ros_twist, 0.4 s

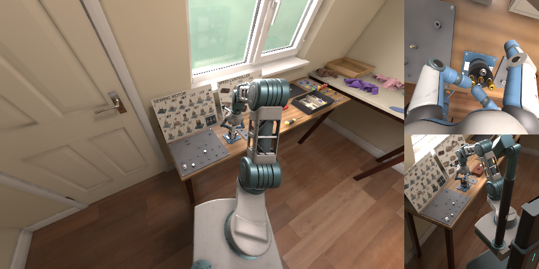R 610 -37 829, 0 1 -100, -11 -99 0, 6, tips 0 -12 128, 97 0 155, 0 12 128, -98 0 155. Base. Head -1 50. Camera 17 162 1496, 64 -1 -77, -1 -100 0

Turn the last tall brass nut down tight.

twist: {linear: {x: 0.000, y: 0.000, z: 0.000}, angular: {x: -0.02, y: 0.01, z: -1.99}}
gripper: {position: 0.000}
thumb: {thumb_x: 0.000, thumb_y: 0.000, thumb_z: 0.000}
index: {index_x: 0.000, index_y: 0.000, index_z: 0.000}
middle: {middle_x: 0.000, middle_y: 0.000, middle_z: 0.000}
ring: {ring_x: 0.000, ring_y: 0.000, ring_z: 0.000}
cmd_vel: {linear: {x: 0.000, y: 0.000}, angular: {z: 0.000}}
head: {pan: 0.00, tilt: 0.00}
